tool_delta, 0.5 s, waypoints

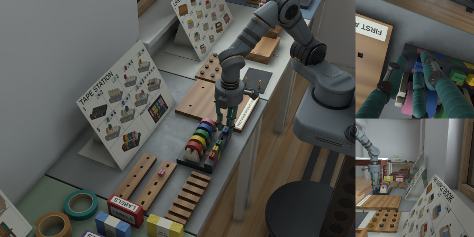R 170 1167 1250, 0 100 0, 59 0 -81, 31. Base. Camera 1232, -1 67 74, 100 1 0

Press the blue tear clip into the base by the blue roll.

R499502502500500500481 B500500500
